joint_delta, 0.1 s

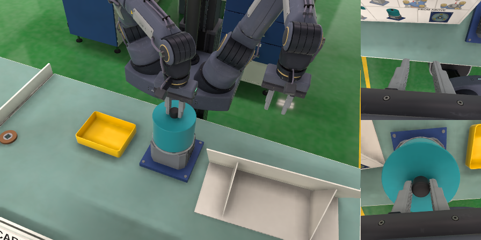R joints -37 47 14 66 -24 84 54, 442 113 218, 0 0 -100, 0 -100 0, 27. L joints 3 1 -10 89 -19 86 -12, 371 384 279, 0 0 -100, 1 -100 0, 36. Torso joints 477. Base. Camera 1066 334 916, -64 -21 -74, -36 93 4

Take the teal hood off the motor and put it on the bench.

R499499500497500503499473 B500500500
